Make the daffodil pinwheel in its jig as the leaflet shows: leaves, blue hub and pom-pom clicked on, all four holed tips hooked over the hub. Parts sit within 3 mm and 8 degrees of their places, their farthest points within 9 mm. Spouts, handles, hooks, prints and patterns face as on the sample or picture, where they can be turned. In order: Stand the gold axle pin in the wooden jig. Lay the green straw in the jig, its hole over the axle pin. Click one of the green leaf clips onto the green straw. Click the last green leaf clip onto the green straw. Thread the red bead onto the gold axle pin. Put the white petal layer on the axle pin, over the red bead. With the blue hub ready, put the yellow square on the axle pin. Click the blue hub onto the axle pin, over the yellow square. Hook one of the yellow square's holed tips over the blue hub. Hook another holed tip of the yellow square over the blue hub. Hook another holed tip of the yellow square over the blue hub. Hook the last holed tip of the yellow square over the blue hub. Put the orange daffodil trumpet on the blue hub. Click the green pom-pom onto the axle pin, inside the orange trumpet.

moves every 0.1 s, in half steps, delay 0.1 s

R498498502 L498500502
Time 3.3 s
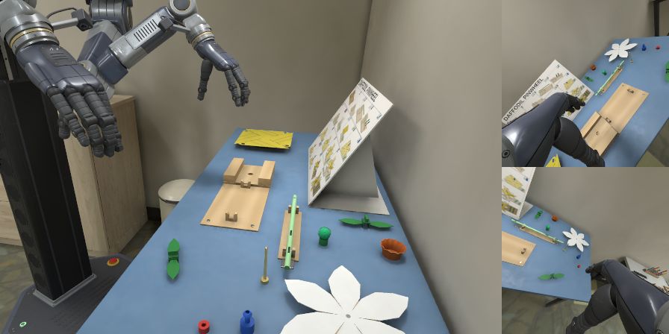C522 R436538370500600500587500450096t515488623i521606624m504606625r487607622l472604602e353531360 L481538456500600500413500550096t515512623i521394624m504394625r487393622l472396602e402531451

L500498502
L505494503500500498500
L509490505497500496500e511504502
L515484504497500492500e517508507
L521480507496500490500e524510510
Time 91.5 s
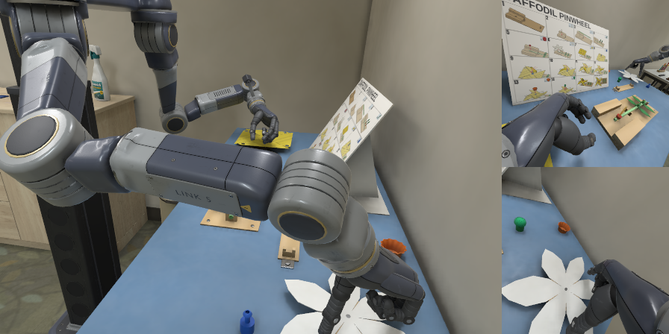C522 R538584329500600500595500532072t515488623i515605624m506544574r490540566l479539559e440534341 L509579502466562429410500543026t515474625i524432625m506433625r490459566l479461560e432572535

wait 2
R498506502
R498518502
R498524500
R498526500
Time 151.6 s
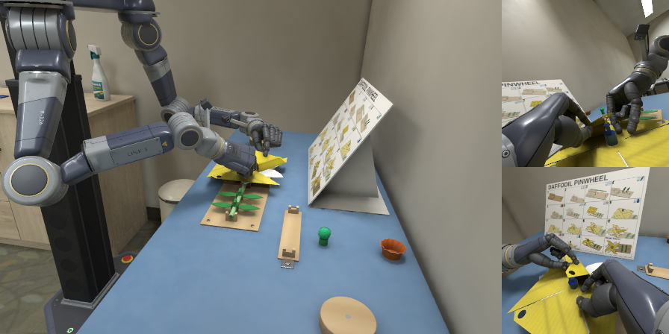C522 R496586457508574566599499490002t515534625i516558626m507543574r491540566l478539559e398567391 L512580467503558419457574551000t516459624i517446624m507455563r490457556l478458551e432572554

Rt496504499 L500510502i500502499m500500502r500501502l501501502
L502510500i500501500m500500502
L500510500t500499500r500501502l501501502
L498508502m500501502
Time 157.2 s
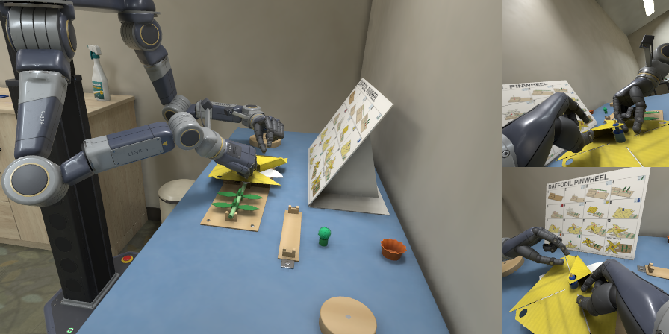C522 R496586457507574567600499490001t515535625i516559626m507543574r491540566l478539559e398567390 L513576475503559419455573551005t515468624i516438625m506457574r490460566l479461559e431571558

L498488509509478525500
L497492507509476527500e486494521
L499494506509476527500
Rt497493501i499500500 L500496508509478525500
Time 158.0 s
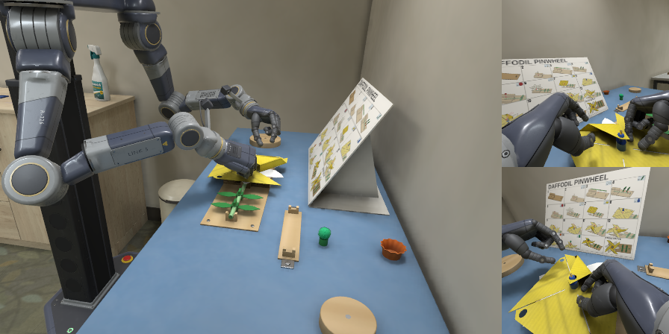C522 R496586457507574566599499490001t515535625i516559625m507543574r491540566l478539559e398567390 L513573479503572430415539536014t515474624i515433625m506457574r490460566l479461559e428568566

L500500508511476524500
Rt497493500 L500500508509476527500
L500498508509478527500
Rt497494500 L499498506509478527500e533492500
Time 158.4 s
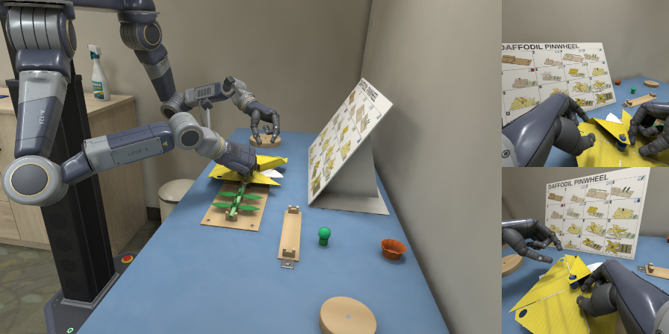C522 R496586457507574567600499490002t515534624i516558625m507543574r491540566l478539559e398567391 L513573481500577436404519523014t515474624i515433625m506457574r490460566l479461559e431569563

L500500508509476525500
Rt497497501 L501500508511478524500
L501500506511478526500
Rt497498501 L499502506509478525500
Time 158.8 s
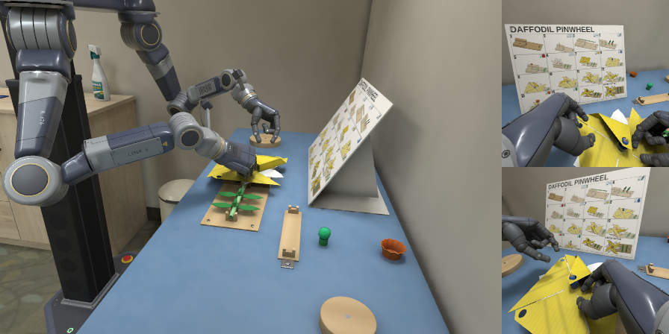C522 R496586457508574566599499490003t515533624i516558625m507543574r491540566l478539559e398567391 L513573482496581441400501508014t515474624i515433625m506457574r490460566l479461559e437567563

Rt497498501 L500502508509478525500
Rt497499501 L500502508509478527500
L501500508511478524500
Rt497499501 L501500508511478524500
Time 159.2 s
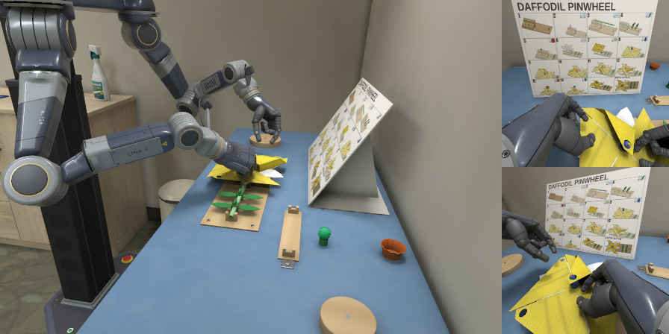C522 R496586457507574567600499490002t515534624i516559625m507543574r491540566l478539559e398567390 L513574484489583445402481490014t515474624i515433625m506457574r490460566l479461559e446563562

L501502508509478525500
Rt497499500 L500504508509478525500e541474490
L500504508511478526500
L501504508511478526500
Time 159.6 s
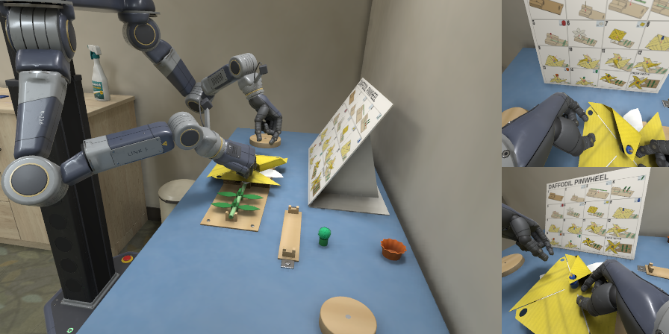C522 R496586457507574567600499490001t515535625i516559626m507543574r491540566l478539559e398567390 L513575486481584450413462469014t515474624i515433625m506457574r490460566l479461559e458557559

L501506508509478525500
L500508510509478525500
L500514512509480525500
L502520512508482521500
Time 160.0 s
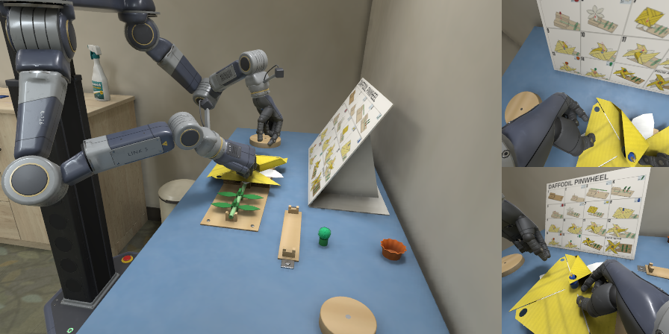C522 R496586457507574567600499490002t515535625i516559626m507543574r491540566l478539559e398567390 L514576488474584452426451454014t515474624i515433625m506457574r490460566l479461559e462554556

Rt497500500i500500501 L502524510504488511500
L499526506
L499516504
Rt496500500i499501500
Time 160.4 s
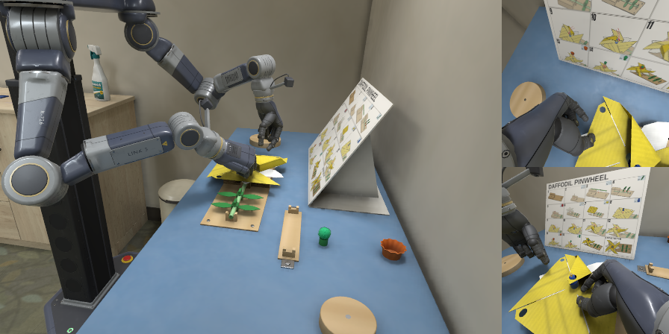C522 R496586457507574567600499490001t515534625i516558626m507543574r491540566l478539559e398567390 L514581490470582452436445446014t515474624i515433625m506457574r490460566l479461559e463554554

hold
Rt497501499i500501499
hold
hold
hold
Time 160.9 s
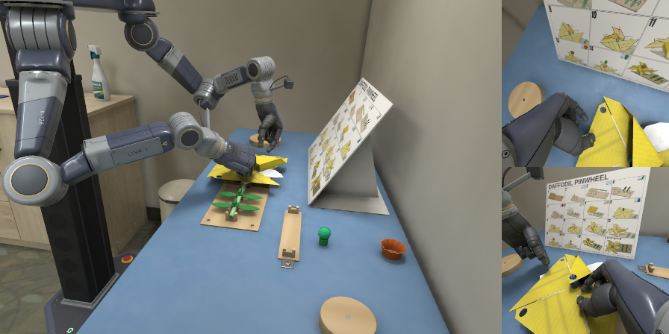C522 R496586457507574567600499490002t515535624i516559625m507543574r491540566l478539559e398567390 L514582490470582452436445446014t515474624i515433625m506457574r490460566l479461559e463554554

hold
L498510498
L497518494502502500500
L498522488
Rt496501500 L497520482e503500493
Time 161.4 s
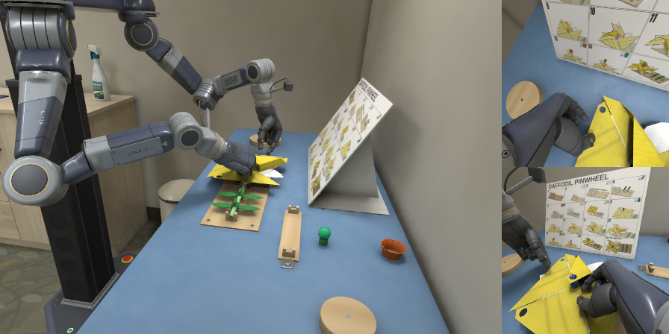C522 R496586457507574566600499490002t515535624i516559625m507543574r491540566l478539559e398567390 L514584489470583453436446446014t515474624i515433625m506457574r490460566l479461559e462555553

Ri499499500 L495512483
Rt496502500 L495502485
L495492487
L494482491
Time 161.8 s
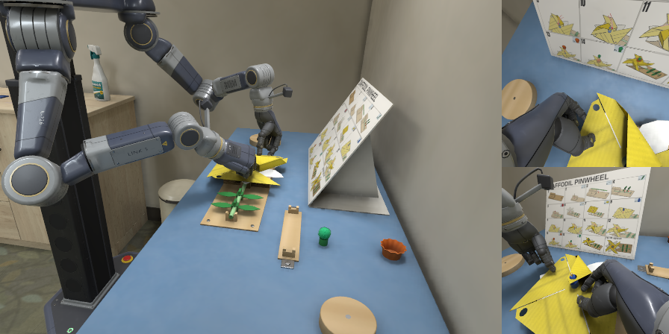C522 R496586457507574567600499490001t515535625i516559626m507543574r491540566l478539559e398567390 L513587485470583453435446446014t515474624i515433625m506457574r490460566l479461559e463555551

L490478492
L488478488t500496500i500503500
Ri500498500 L488478488498500498500i500504500
L486478492499498494500t501496500i500499500
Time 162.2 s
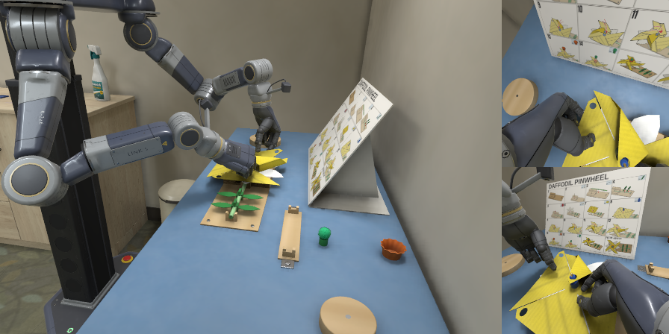C522 R496586457507574567600499490001t515535625i516559626m507543574r491540566l478539559e398567390 L511582482470583453435446446012t515472624i515434625m506457574r490460566l479461559e464554550

L487482496501494484500t501497500
L487486496501492475500t500499500i500504499
L487488496505494471500t500496499i501509498m500500498r500500498l500499499
L487492496508494468500t501492498i502513497m500500497r500500497l501500497e491506508
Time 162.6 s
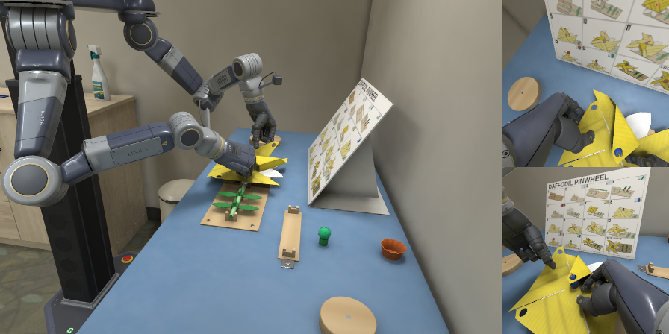C522 R496586457507574567600499490001t515535625i516558626m507543574r491540566l478539559e398567390 L509578481484587453431456443008t515469624i515435625m506457574r490460566l479461559e461557551

Rt497501499 L489496496512494467500t501492498m500500497r500500497l501500497
Ri500499499 L489498496514496467500t501494498i501507498m500500497r500500497l501500497
L488496492515498469500t500496499i500504499m500500497r500500497l501500498
Rt497502499 L488496492517500472500m500500497r500500497l500500498
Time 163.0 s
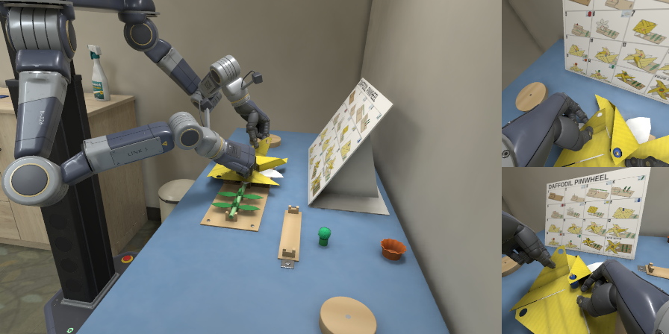C522 R496586457507574567600499490001t515535624i516558626m507543574r491540566l478539559e398567390 L507578481506591460425478438000t516461622i517446623m506457570r490460562l479461556e461557551

L489496494516500477500i500503500m500500497r500500497l500500498
L491498494513500483500t500497499i500504499m500500497l500500498
Lt500496499m500500497r500499498l500499498
L498500500502500498500t500498500i500501500m500500497r500499498
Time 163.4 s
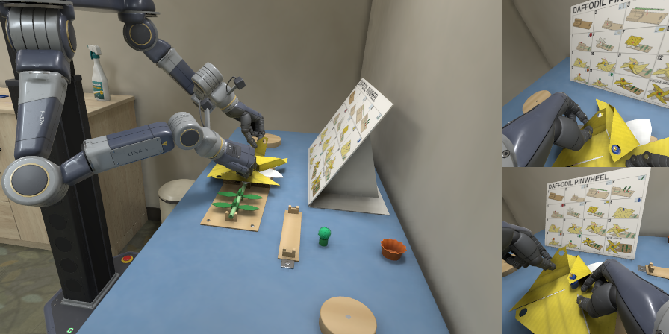C522 R496586457507574567600499490001t515535624i516558625m507543574r491540566l478539559e398567390 L506577479523593471423499436000t516460622i517447623m506457566r490460559l479461553e462557549

Lt500501501i500499501m500499498l500499499
Lt500497499i500503499r499499499l500499499
Lt501496498i501505498l500499499
L498500500501500496500t500494498i501506498m500499499r500498499l500499499
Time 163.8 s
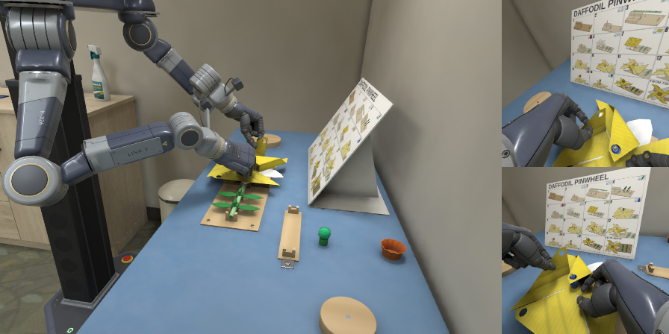C522 R496586457507574567600499490001t515535624i516558625m507543574r491540566l478539559e398567390 L506577479524593471423500436000t516460622i517447623m506456564r490459557l478459552e462557549

L496500499504500489500
Ri500499500 L491500498509500482500
Rt497503500 L489502494511502473500e507494497
L489502494513504469500i501506498
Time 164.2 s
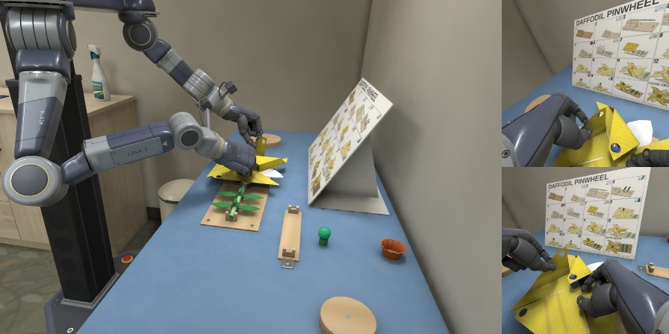C522 R496586457507574567600499490001t515535624i516558625m507543574r491540566l478539559e398567390 L505577479534591476423511437000t516459622i517447624m506455563r490457556l478458551e462557548

L489504496512504467500
Rt496502499 L491506496512506467500
L491506496513508469500
Ri500498500 L491506496513508469500
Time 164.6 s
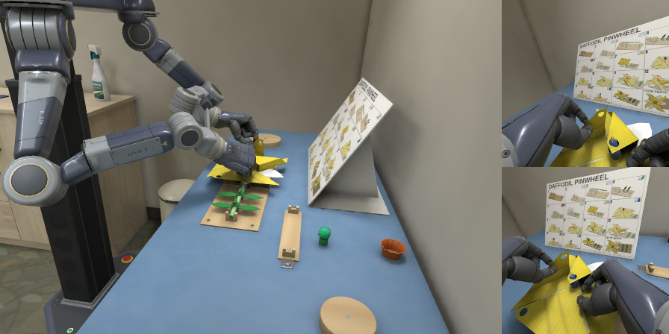C522 R496586457507574567600499490000t515536625i516559626m507543574r491540566l478539559e398567390 L504577478555582482427536442000t516459622i517447624m506455563r490457556l478458551e463556548

L491506498513510469500
L491506498513510469500e494504503
L492506500513510471500e485512507
L489508498513514473500e484512513
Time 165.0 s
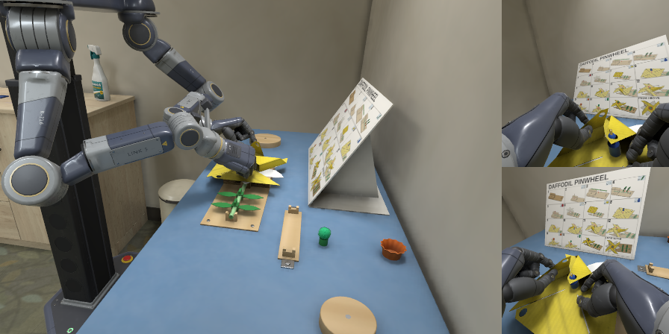C522 R496586457507574567600499490001t515535625i516558626m507543574r491540566l478539559e398567391 L502578477573566485435561454000t516459622i517447624m506455563r490457556l478458551e462557548

L491510498511518473500e486506521
L492508500510518478500t500495499e486504523
L494506499509516484500e486504523
Ri500500499 L496504499506512491500i501507498e487504519
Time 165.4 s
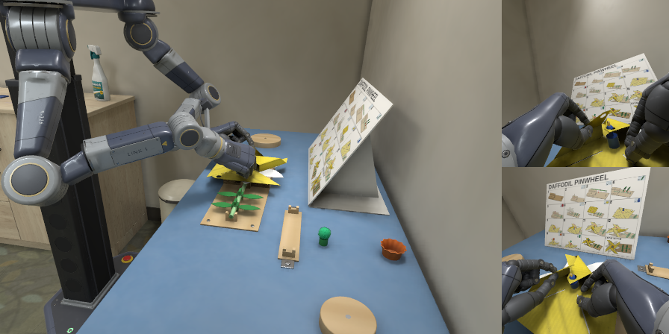C522 R496586457507574567599499490001t515535624i516558626m507543574r491540566l478539559e398567391 L501579476581555480442575468000t516459623i517447624m506455563r490457556l478458551e459558552

L498502500
Lt500494498i501508497
hold
hold
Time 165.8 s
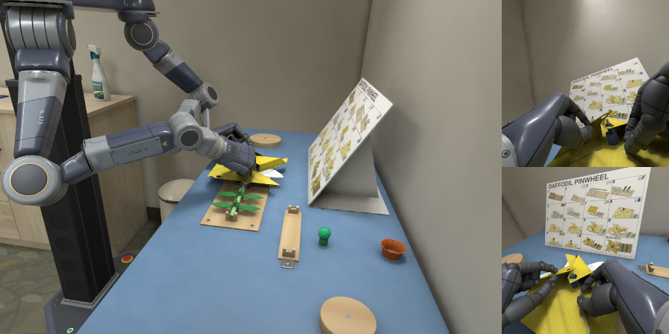C522 R496586457507574567600500490000t515536624i516557625m507543574r491540566l478539559e398567390 L501580476582554479442576470000t516459623i517447624m506455563r490457556l478458551e458558553

Ri500501501 Lt500493498
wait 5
Rt496501500i499502500
hold
hold
L498502498499498504500t500495498i501506498e492508500
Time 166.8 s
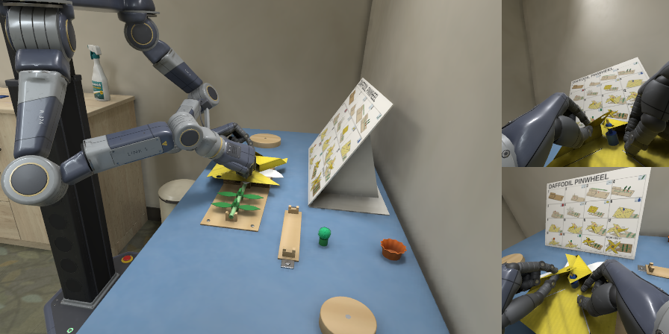C522 R496586457507574567600499490000t515536624i516558625m507543574r491540566l478539559e398567390 L501580476582554479442576470000t516459623i517447624m506455563r490457556l478458551e458558553

Rt496500499 L495502497500498508500t500497499i501505499e482516499
L493504497501498506500t500498499i501504499m500500501
L496508499r499500501l501500501e482514499
Rt496500500 L500510500i500503499m500501502
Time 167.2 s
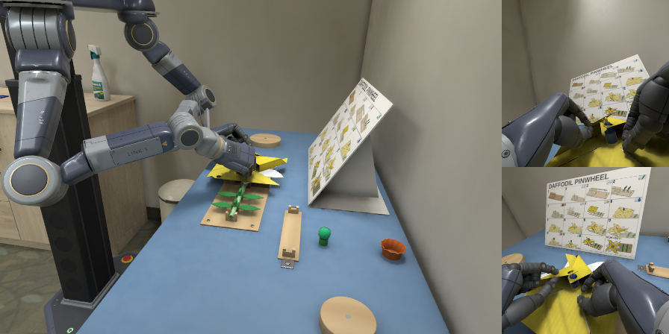C522 R496586457507574567600499490000t515536624i516558625m507543574r491540566l478539559e398567390 L500580475580557480440573469000t516460623i517447625m506455563r490457556l478458551e454562553

L500510502t501498499m500501502r500501502l501501502
L500508500t501498500i500502499m500501502
L498508500m500500502r500501502l500501502
L498508500
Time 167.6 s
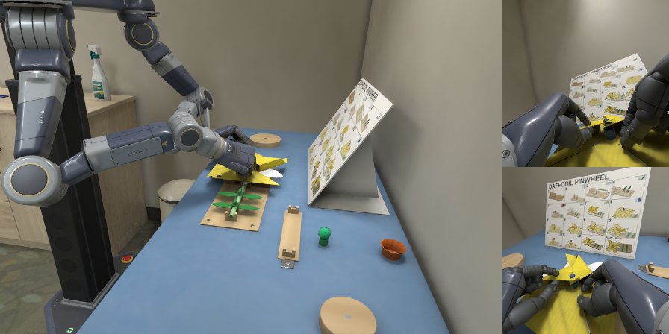C522 R496586457507574567600499490000t515536624i516558625m507543574r491540566l478539559e398567390 L500582475580556480440574469000t515461623i516446625m506456565r490458558l479459553e454562553

Rt496499500 L500506500
L498506498m500500501
Ri499501501 Lr500500501
L497506496
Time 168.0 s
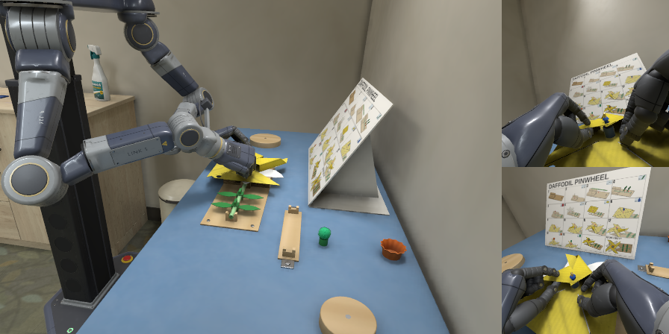C522 R496586457507574567600499490000t515536624i516558625m507543574r491540566l478539559e398567390 L500582475580556480440574469000t515462624i516443625m506456567r490459559l478460554e453562553

Lt500497499i500504499l501500501
Lm500500501
Rt497499500 L502504502
Ri499503500 L505504505
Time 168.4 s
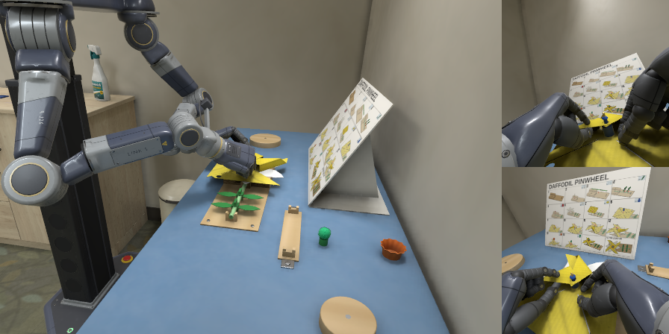C522 R496586457507574567600499490000t515536624i516558626m507543574r491540566l478539559e398567390 L499583475580556480440574469000t514461624i516442626m506456567r490459560l479460555e453563552

L507502505
L505502503498500502500
hold
hold
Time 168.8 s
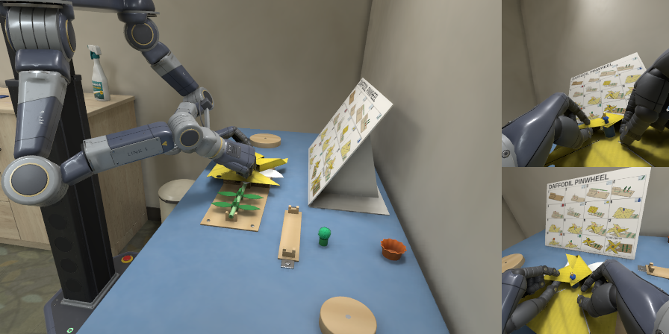C522 R496586457507574567600499490000t515536624i516558625m507543574r491540566l478539559e398567390 L500583475580557480440573469000t514462624i516443626m506456568r490459560l479460555e453562553

L500502502t501499499i501502499
Lt500499500i500499500
Rt497498500 L502500502t500501500i500498500
L502496502t500503500i499497500
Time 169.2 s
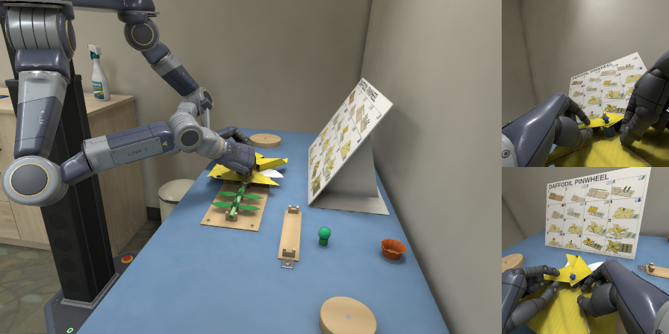C522 R496586457507574567600499490000t515536624i516558625m507543574r491540566l478539559e398567390 L500583475580557480440573468000t514462624i516442625m506456568r490459560l479460555e453562553

Rt497498501 L501494504t500504500i499496500
L501494504i499496500
L500494500t500503500m500500501r500500501l500500501
L498494500t501502500i500499500m500501503r500500502l500500502
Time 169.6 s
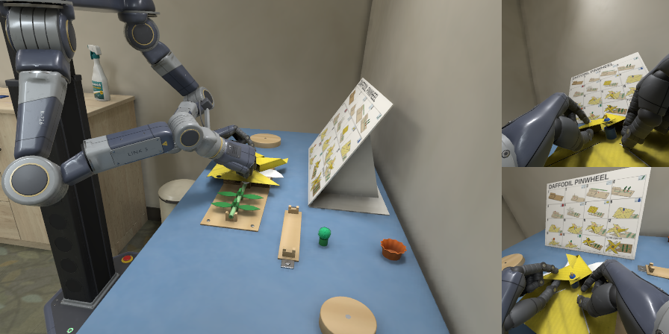C522 R496586457507574567600499490000t515536624i516559625m507543574r491540566l478539559e398567390 L501582476579557480439573468003t514466624i515439625m506456568r490459560l479460555e454562554

L488496502m500501504l500501503
L479496506r500500502
Rt497497500 L472494505m500500502r500500502l501501502e483510505
L471492506m500500502r500500502e471514509
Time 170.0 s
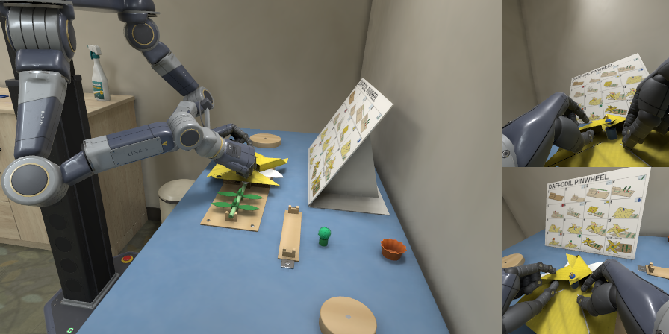C522 R496586457507574567600499490000t515536625i516559625m507543574r491540566l478539559e398567390 L498581476579557480439573468005t515467624i516438625m506457572r490459563l478461558e453562554

L475486507l500500501e481510508
L481482506r500501501l500500501
L490488502r500501501
hold
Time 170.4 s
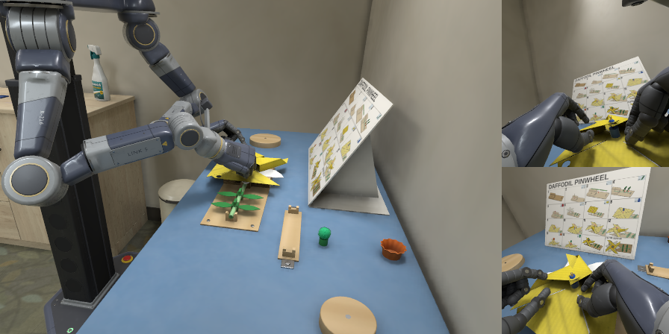C522 R496586457507574567600499490001t515535624i516558625m507543574r491540566l478539559e398567390 L493578477579557480439573468005t515467624i516438625m506457574r490459565l479461559e450564555

Lr500500501
hold
R498506502 L498498502
R498498500 L500488502501500504500
R496490499 L502476502500500508500t500497500i500504500
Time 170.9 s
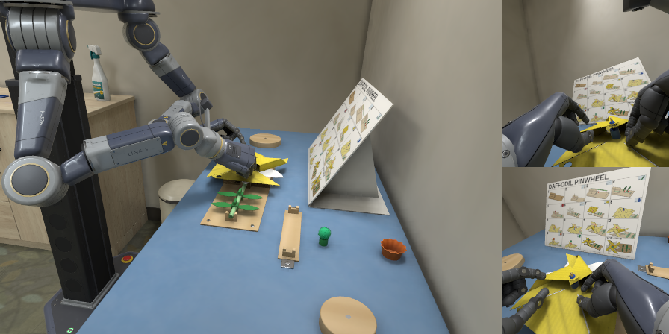C522 R496586457507574566600499490001t515535624i516559625m507543574r491540566l478539559e398567390 L493577477579558480439573468005t515467624i516438625m506457574r490459566l479461560e450564555

R486474492i500500501 L506474501499500518500i500504499
R475464486498496498500t501496500i500503500 L508478500500500531500t500498500i500503500
R464470482491484496500t502493500i499507499 L508482500498500535500t500498499i500503499
R459482477486476492500t502494500 L510488500499500537500t501493498i501508498m500500498r500500498l500499498
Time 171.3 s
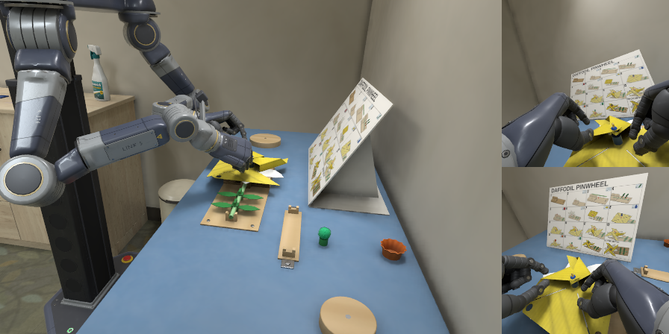C522 R492580455506576565600499493006t513531625i516561626m507543574r491540566l478539559e397566389 L494573477568571480427560468001t515465624i516441625m506457574r490459566l479461560e449564556

R457492476486472490500 L512492500501500536500t500499500i500501500m500499500r500501500l501500500
R457496477486470490500i500502500e481460453 L513492502500500535500t501496499i501504499m500500499r500500499l500500499
R457496477484468491500 L513492502498498535500t499505501i499496501m500500502r500500501l500500501
R459494479484468489500 L513492502498498535500t499503501i499496501m500500501e519496472
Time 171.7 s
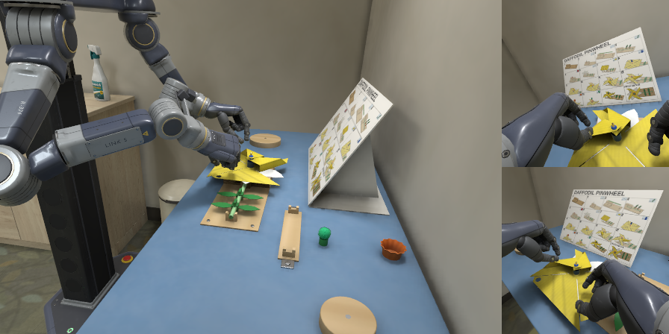C522 R482579449497584555598491519014t514527625i515567625m507543574r491540566l478539559e392556377 L497571477542588480412534467000t516461623i517446624m507457573r490460565l478461559e446567550

R462496483486470488500 L513494504498500535500e532488478
R467496486486470490500 L513496504499502537500t500501501
R470496493484470491500 L513496502499504537500
R475496497484470491500 L514496501498506535500
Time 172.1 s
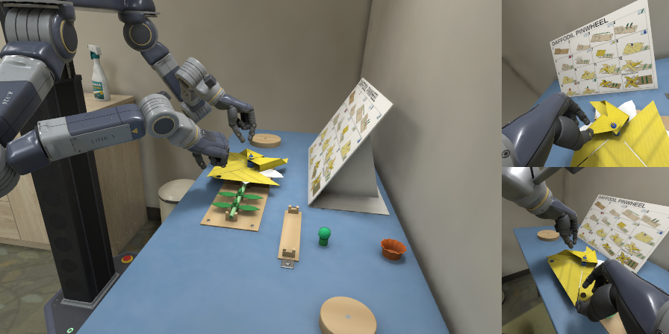C522 R475578445493589545591487539014t514527625i515567625m507543574r491540566l478539559e389551372 L499571477519596479406511468001t515465624i516442625m507456574r490460566l478461559e451566547

R480496502484470491500 L514498501496510533500
R485496505484470489500 L514498501493516530500
R487496507484470489500 L514498501493522526500
R490496510484470491500 L513498502492524524500
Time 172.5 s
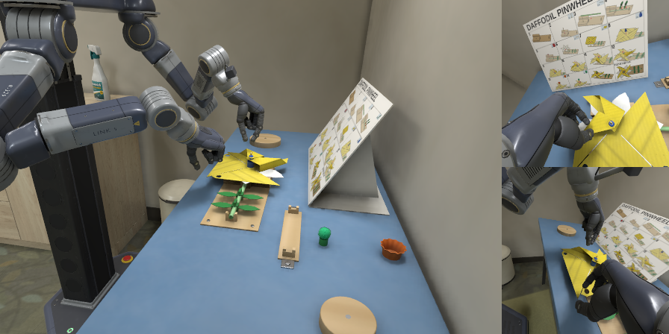C522 R471578444492595531578487561014t514527625i515567625m507543574r491540566l478539559e392546368 L501570477493597475403487478001t515465624i516442625m507456574r490460566l478461559e457562545

R490496512484470491500 L510500500489528518500
R492498514486470488500e539476489 L510500500486530513500e496496521
R495496515486470490500e543476492 L508500500485532507500e492500522
R495496517484470491500 L506502501484532501500e487504519
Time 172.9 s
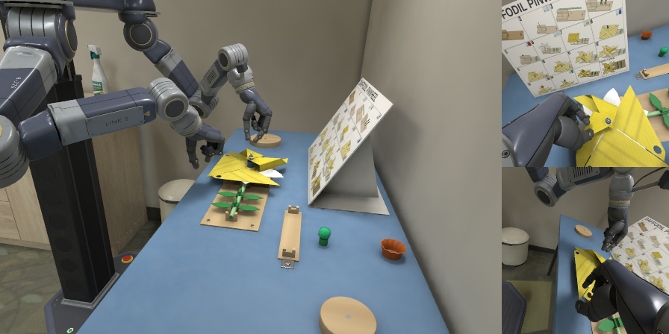C522 R469577447494598516558490581014t514527625i515567625m507543574r491540566l478539559e402540365 L503570476473592470404473505001t515465624i516442625m507456574r490460566l478461559e458560549

R497498519484470489500 L504502499484532499500
R499498518484470489500 L504502499483532497500
R499496518486472490500 L504502499483530495500
R500496520486472490500 L502502500483530495500
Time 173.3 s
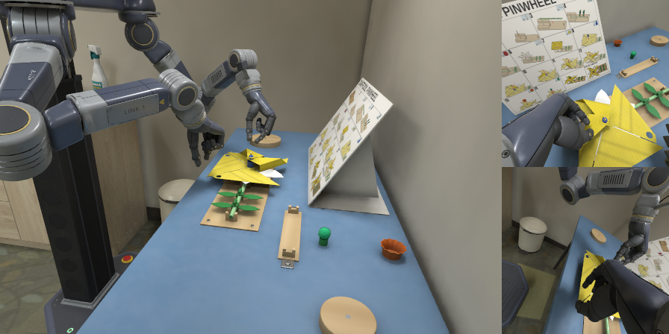C522 R469577450500600503537497593014t514527625i515567625m507543574r491540566l478539559e413536365 L504571476467588466408477531001t515465624i516442625m507456574r490460566l478461559e454562552

R502498522484470489500 L502504498482532493500
R502498522484470489500 L502504498482532493500
R502498524484470491500 L504504499482530493500
R502498524484470491500e556472516 L504506499482530493500
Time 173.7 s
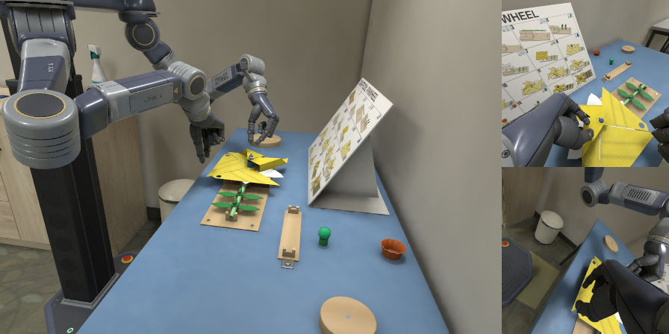C522 R470576454507600493518506598014t514527625i515567625m507543574r491540566l478539559e422533367 L505572475463585464416486553001t515465624i516442625m507456574r490460566l478461559e452563553

R502498524486470488500e552472519 L502508500485532495500
R504498524486470488500 L502510498485530495500
R504498524484472491500 L502518498487524494500
R502496524484472491500 L502528498489518496500
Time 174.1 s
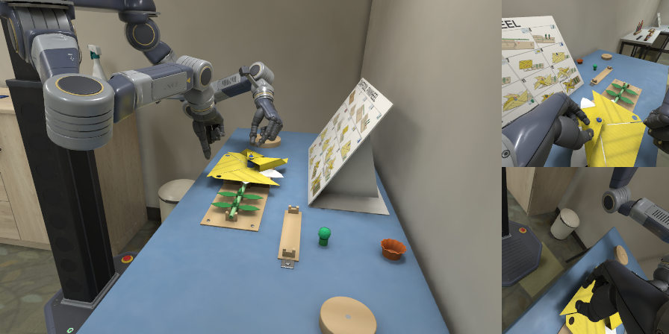C522 R472576459518597484495517598014t514527625i515567625m507543574r491540566l478539559e434527371 L506574475458583463430497572001t515465624i516442625m507456574r490460566l478461559e452563553

R502496524486470488500 L498528498
R504498524486470488500 L496522499
R504498522484470489500 L496516499
R504500522484470491500 L496512499
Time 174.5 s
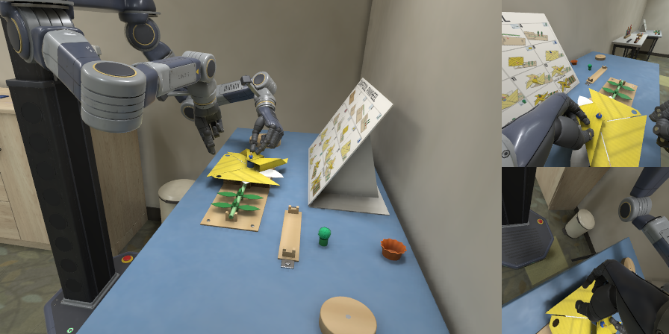C522 R474575464530593478475530592014t514527625i515567625m507543574r491540566l478539559e445523378 L506579474456582462435500576001t515465625i516442625m507456574r490460566l478461559e450565552

R502500522484470491500 L496508499500502500500
R502502522486470488500e536474538
R504504522486470488500 Lt498500500
R502506522484472491500 Lt497500500
